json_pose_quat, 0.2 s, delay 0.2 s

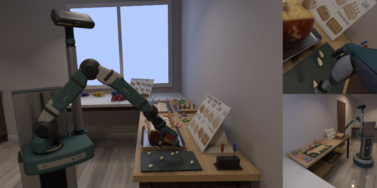R 258 567 67, -3 -6 -100, 37 93 -7, 68, tips 15 -10 124, 15 102 124, 6 44 74. Base. Camera 1061 -60 559, -85 49 -19, 51 86 -3
{"arm": {"position": [0.258, 0.567, 0.067], "rotation": [0.012, -0.188, -0.982, 0.031], "gripper": 0.068, "thumb": [0.015, -0.010, 0.124], "index": [0.015, 0.102, 0.124], "middle": [0.006, 0.044, 0.074]}, "base": [0.000, 0.000, 0.000]}

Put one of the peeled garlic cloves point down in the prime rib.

{"arm": {"position": [0.259, 0.574, 0.065], "rotation": [0.072, -0.276, -0.958, -0.016], "gripper": 0.037, "thumb": [0.016, 0.010, 0.114], "index": [0.016, 0.076, 0.108]}}
